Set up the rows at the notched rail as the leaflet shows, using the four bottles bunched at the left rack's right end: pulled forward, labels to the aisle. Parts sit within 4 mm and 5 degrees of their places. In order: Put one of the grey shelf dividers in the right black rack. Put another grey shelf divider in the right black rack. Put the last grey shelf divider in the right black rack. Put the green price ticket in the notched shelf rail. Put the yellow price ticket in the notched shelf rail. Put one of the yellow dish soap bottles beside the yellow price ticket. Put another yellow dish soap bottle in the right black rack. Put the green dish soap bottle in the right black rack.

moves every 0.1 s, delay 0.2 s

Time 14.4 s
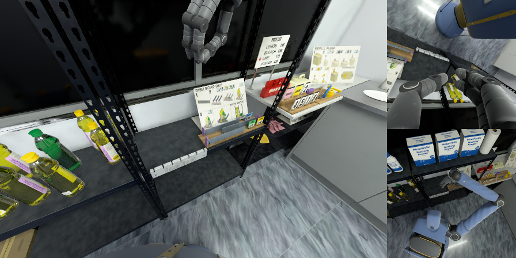C543 R500518335466593487438468428015t500480676i515518678m485518678e626464295 E512542

R491498491503500494500e483480491
R491499491502500494500e484482491
R492499492502500494500e484483491
R492499493502500495500e484483491
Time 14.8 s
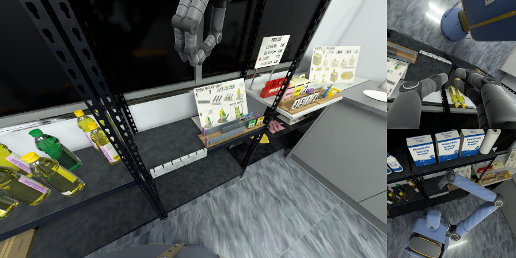C543 R497518331475596490436475428015t500480676i515518678m485518678e618455292 E512542

R492499493502500495500e485484490
R493499493502500495500e486485490
R494500493502501495500e486486491
R495499493502501495500e487487491
